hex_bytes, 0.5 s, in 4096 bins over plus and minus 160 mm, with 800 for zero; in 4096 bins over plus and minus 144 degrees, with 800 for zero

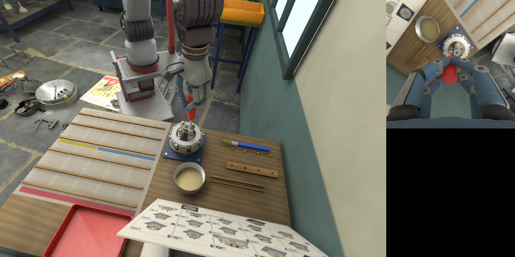R 17 368 402, 1 100 0, -63 1 78, 0, tips 19 -9 146, 18 7 146, -18 8 146, -18 -8 146. Camera 626, 4 77 64, 100 -5 0

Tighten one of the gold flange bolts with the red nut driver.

8008008007FF7FD813EE08087C280C80085780880084780B8007C6809
